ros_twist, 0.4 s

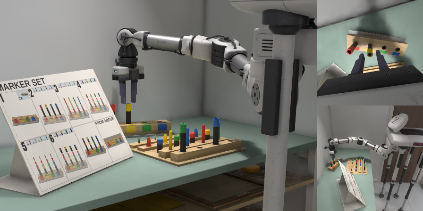R 880 -4 131, -1 1 -100, -1 -100 -1, 34. Base. Camera -597 1136 429, 74 -65 -17, -66 -76 1

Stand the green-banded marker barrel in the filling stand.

twist: {linear: {x: -0.162, y: 0.041, z: 0.076}, angular: {x: 0.00, y: 0.00, z: 0.00}}
gripper: {position: 0.034}
cmd_vel: {linear: {x: 0.000, y: 0.000}, angular: {z: 0.000}}
